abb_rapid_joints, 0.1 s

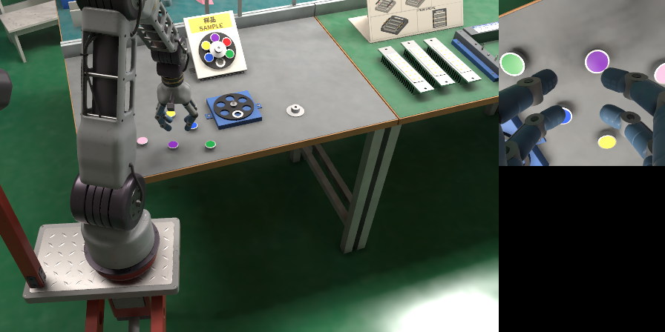R joints 17 20 125 0 35 -103, 711 -124 91, -1 0 -100, 6 100 0, 36, tips 18 -28 146, 18 24 145, -18 24 145, -18 -24 145. Torso joints 366. Base. Camera -435 -231 1084, 69 -6 -72, -8 -100 1
MoveAbsJ [16.5,20.4,124.9,-0.5,34.9,-102.9], vmax, fine, tool0;
g_MoveTo 36.2;
Set_thumb [18.4,-27.9,145.8];
Set_index [18.4,24.3,145.2];
Set_middle [-18.4,24.3,145.2];
Set_ring [-18.4,-23.8,145.3];
Set_torso [365.5];
Set_base [0.0,0.0,0.0];

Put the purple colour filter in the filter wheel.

MoveAbsJ [14.9,22.8,124.9,0.2,32.2,-101.5], vmax, fine, tool0;
g_MoveTo 43.3;
Set_thumb [18.4,-30.0,146.9];
Set_index [18.4,29.7,146.0];
Set_middle [-18.4,29.7,146.0];
Set_ring [-18.4,-29.7,146.0];
Set_base [-0.2,0.0,0.0];
